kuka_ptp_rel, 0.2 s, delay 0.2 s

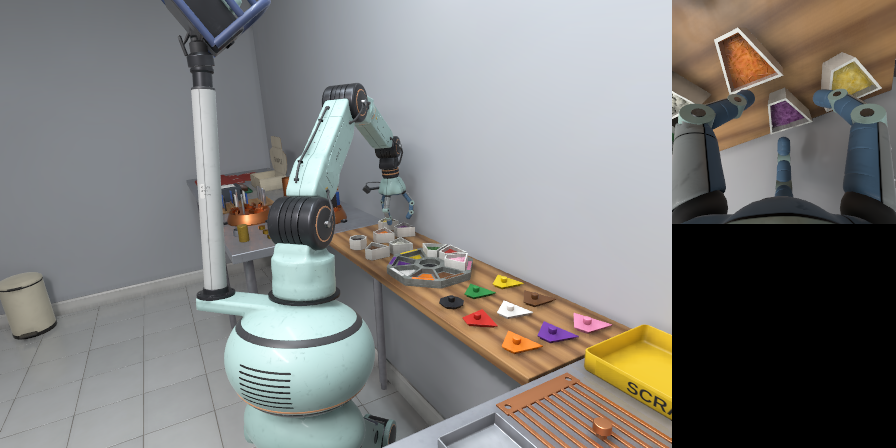R joints 5 34 80 -2 54 6, 568 -64 72, 4 -4 -100, 98 -19 5, 75, tips 0 -46 147, 40 22 146, -40 23 146. Torso joints 217. Camera -854 -420 512, 88 36 -29, 36 -93 -9

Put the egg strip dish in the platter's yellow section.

PTP_REL {A1 -2.00, A2 4.33, A3 -8.34, A4 -0.69, A5 4.00, A6 3.14}
GRIP(75.5)
